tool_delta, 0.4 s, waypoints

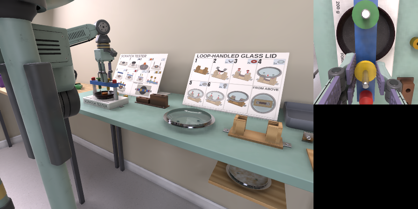R -268 128 864, 0 100 0, 57 0 82, 27. Base. Camera 274, 0 31 95, 100 2 0

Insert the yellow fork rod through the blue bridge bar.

R500500499500499498515 B500500500
